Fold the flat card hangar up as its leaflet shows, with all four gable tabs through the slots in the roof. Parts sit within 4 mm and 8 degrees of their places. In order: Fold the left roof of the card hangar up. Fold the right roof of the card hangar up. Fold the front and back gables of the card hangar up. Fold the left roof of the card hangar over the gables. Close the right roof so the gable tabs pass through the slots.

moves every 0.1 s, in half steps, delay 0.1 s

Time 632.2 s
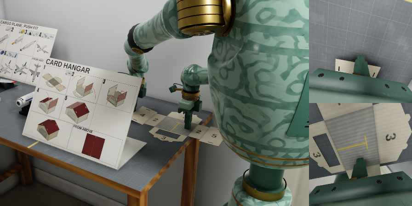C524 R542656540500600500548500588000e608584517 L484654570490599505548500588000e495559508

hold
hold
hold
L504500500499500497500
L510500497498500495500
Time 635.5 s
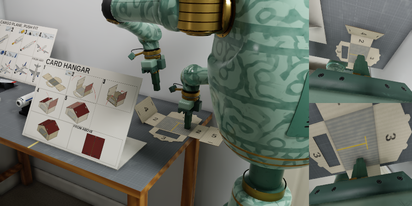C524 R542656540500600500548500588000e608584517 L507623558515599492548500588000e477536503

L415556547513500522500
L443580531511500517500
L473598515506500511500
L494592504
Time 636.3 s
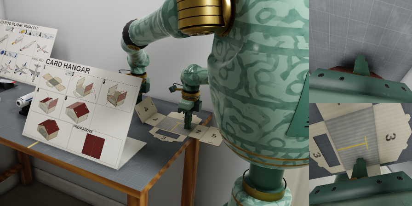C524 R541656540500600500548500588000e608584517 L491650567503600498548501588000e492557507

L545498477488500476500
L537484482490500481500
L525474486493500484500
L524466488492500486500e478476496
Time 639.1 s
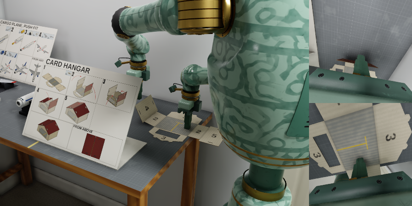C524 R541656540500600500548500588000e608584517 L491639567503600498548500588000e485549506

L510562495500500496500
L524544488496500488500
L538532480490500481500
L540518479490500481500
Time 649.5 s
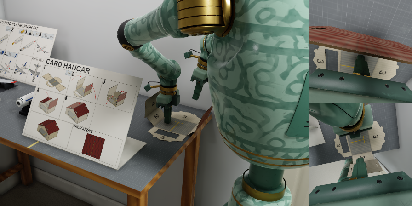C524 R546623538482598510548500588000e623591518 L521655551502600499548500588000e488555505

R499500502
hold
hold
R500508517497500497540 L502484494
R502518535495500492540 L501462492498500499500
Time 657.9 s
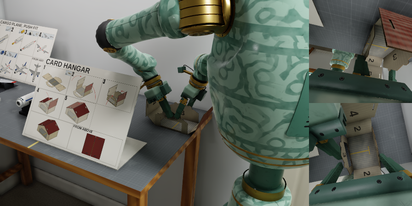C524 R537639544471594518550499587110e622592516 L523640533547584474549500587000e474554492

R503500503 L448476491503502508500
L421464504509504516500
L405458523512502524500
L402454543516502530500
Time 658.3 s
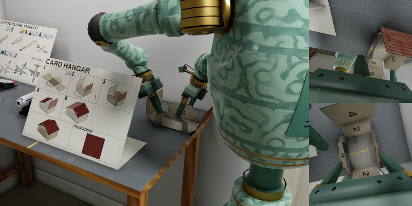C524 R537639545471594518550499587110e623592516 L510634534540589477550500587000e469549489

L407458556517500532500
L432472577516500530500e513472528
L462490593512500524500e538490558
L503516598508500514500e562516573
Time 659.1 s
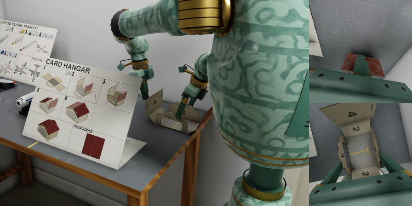C524 R537639545471594518550499587110e623592516 L499637563519597488550501587000e483548504

L531570503497500492500
L520542499500500496500
L509516499
hold
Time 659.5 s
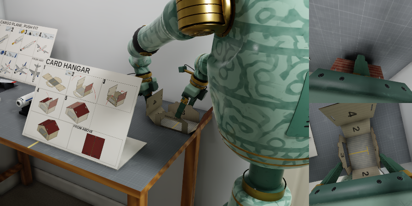C524 R537639545471594518550499587110e623592516 L504649564524596486550500586000e499561509

hold
hold
hold
R503498503 L503486497499500497500
R502498505 L506474496496500494500
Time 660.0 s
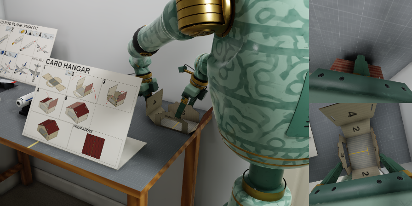C524 R537639545471594518550499587110e623592516 L505649564524596486550500586000e499561509

R503498503 L514472492495500490500
L524478488492500486500
L528484483492500486500
L530488484492500488500
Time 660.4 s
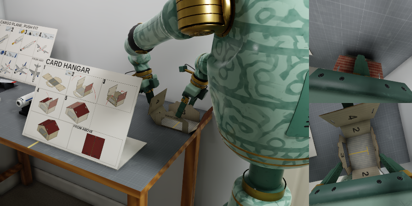C524 R538639545471594518550499587110e623592517 L507644563530594483550500587000e496559508

L518492488
hold
L501498498501500498500
hold
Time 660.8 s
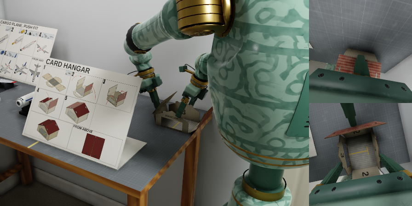C524 R538639545471594518550499587110e623592517 L511643560534592480550501587000e494559507

hold
hold
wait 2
L503500499
hold
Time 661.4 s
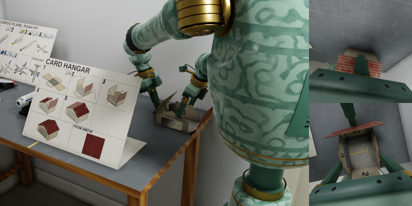C524 R538639545471594518550499587110e623592517 L511643560535591480550500587000e494559507

hold
hold
hold
L510498497
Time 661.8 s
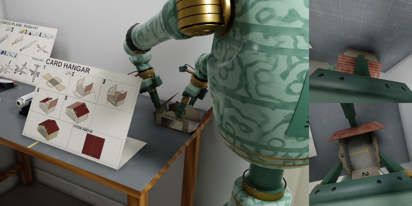C524 R538639545471594518550499587110e623592517 L511643560535591480550500587000e494559507

R500500500 L521496495e493490502
L523496492e487488499
L521494491
L520490488
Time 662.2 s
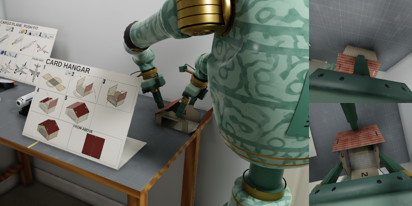C524 R538639545471594518550499587110e623592517 L515642559535591480550500586000e493557507

L522484487
L523482485
L522480487
L521480489
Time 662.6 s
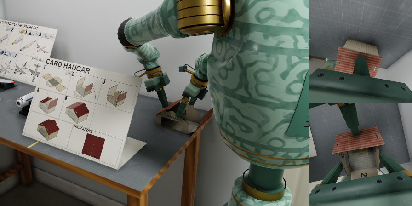C524 R538639545471594518550499587110e623592517 L519639556535591480550500587000e488555505

L520484488
L517494489
L514500491
L511506494
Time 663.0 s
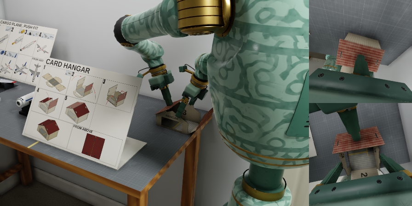C524 R538639545471594518550499587110e623592517 L523637554535592480550500587000e485553504

L511508494
hold
L506508496
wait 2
R506498496498504499500
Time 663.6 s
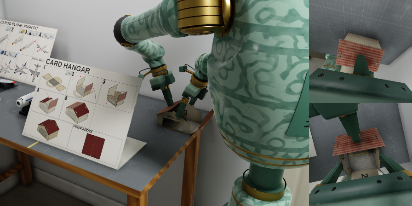C524 R538639545471594518550499587110e623592517 L524637554535591480550500587000e485553504

R512496492498508499500
R511496494
hold
L498502499499504502500
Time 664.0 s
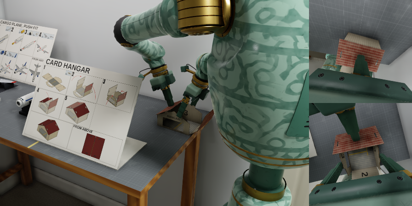C524 R539639544472594519553499585110e624593516 L524637554536591480550500587000e485553504

R502500501 L491500501499506502500
L482504508
L478510513500502500500
L484510509
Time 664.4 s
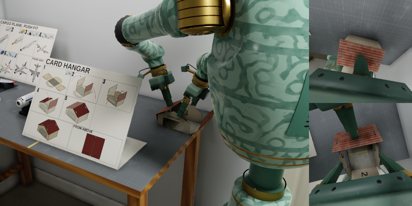C524 R540639544472594519553499585110e625593516 L522637554534591478552500585000e486553505

L495504502
L506496496
L512492492
L514490491
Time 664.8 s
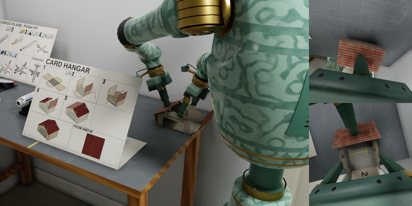C524 R540639544472594518553499585110e625593516 L521638555535591478553500585000e488554505

L516490491
L516494491
L514500491
L511506494
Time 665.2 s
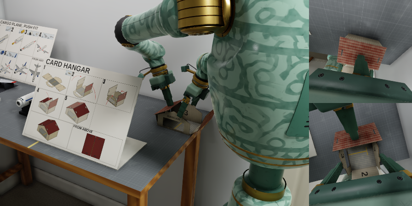C524 R540639544472594519553499585110e625593516 L524637554534591478553500585000e486553505

L507508494
L506508496
hold
hold
L501502498500502500500
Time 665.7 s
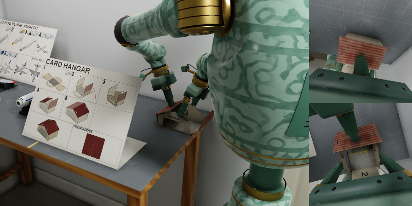C524 R540639544472594519553499585110e625593516 L525637553534591478553500585000e486553504

L495498502
L480506514500502500500
L465520523
R500500500500502500500 L455530528
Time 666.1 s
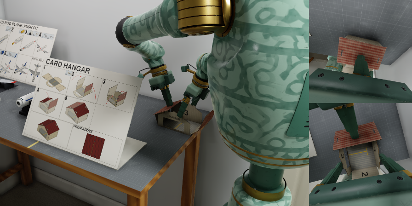C524 R540639544472594519553499585110e624593516 L522638555534591478554500584000e487554505

L454530530
L477518515
L501504498
L512498492
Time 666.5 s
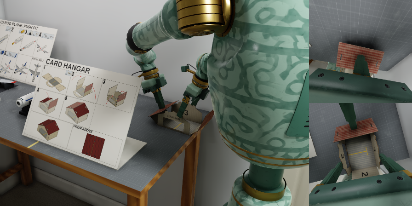C524 R540639545472594519554499584110e624593515 L516643559535591477554500584000e495559508

L512498492
L511498494e490490498
L511496494
L511492494
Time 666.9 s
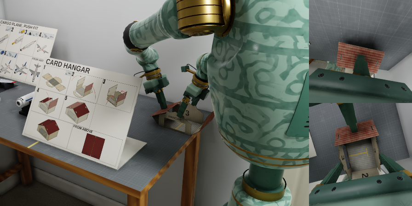C524 R540639544472594519554499584110e624593515 L518642558534591478554500584000e492557507

L512492492
hold
L503498497
hold
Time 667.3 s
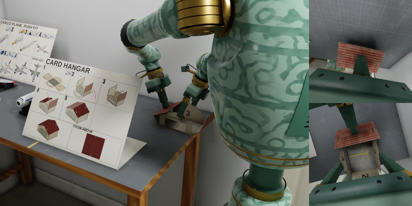C524 R540639544472594519554499584110e624593516 L519641557534591478554500584000e490556506

hold
L484490509502500505500
L466480521506500511500
L452478529509500514500
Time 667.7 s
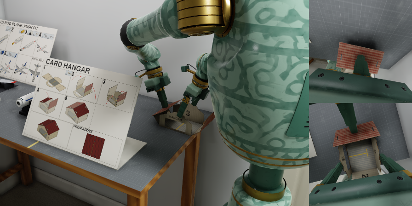C524 R540639544472594519554499584110e624593516 L517640558532592479554501584000e490555506

L450488530509502514500
R496500500 L452502529508502512500
R490500505 L462518526507500509500
R487500506 L476536517
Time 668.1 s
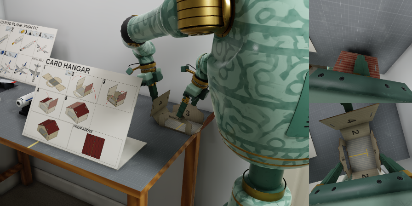C524 R539639545472594519554499584110e624593516 L507639564524596485554500584000e490553508

R489500506 L492546505
R494500504 L500534500
hold
hold
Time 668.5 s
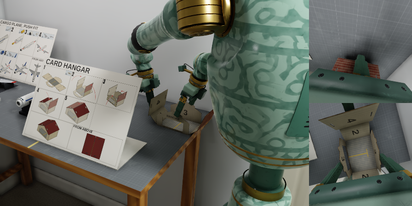C524 R537639546472594519554499584110e622592516 L505646566522596486554500584000e498559509

hold
L510498491497500497500
L521494485495500492500
L526490482492500488500
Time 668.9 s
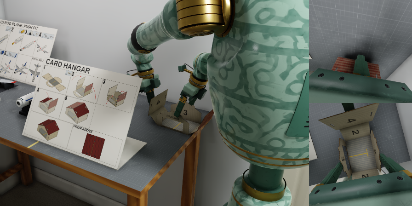C524 R537639546472594519554499584110e622592516 L507646565524596485554500584000e498559509

L526484482492500488500
L529486481492500488500
L529488481494500489500
L529494481495500492500e487494495
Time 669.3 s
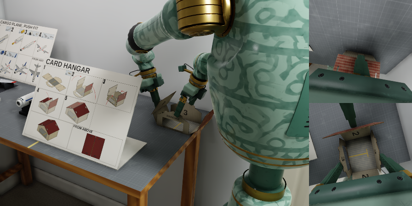C524 R537639546472594519554499584110e622592516 L512643561532593479554500584000e496559508

L523496485
L518496488
L515494489
L518488488
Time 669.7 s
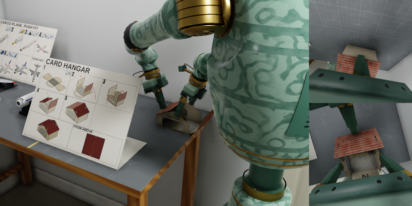C524 R537639546472594519554499584110e622592516 L517642558534591478554500584000e493557507

L523480485
L526476482
L526478482
L520486488
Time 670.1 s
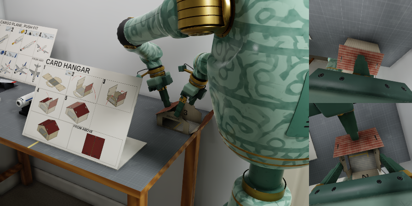C524 R537639546472594519554499584110e622592516 L521638555534592478554500584000e488555505

L511496494
L503502497
L501504498
hold
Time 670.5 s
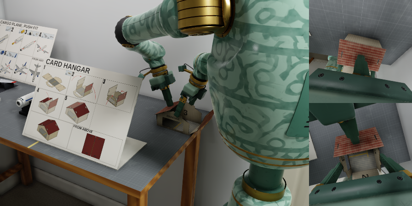C524 R537639546472594519554499584110e622592516 L523637554534591478554500584000e486553505

hold
L501502498
L501500498
L503498497
L507498494
L506498496
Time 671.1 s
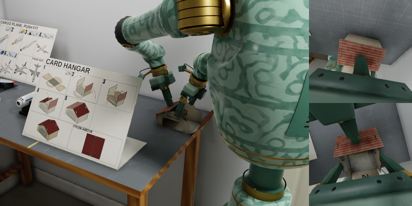C524 R537639546472594519554499584110e622592516 L523637554534591478554500584000e486553505

hold
L503502499
L503506499
hold
hold
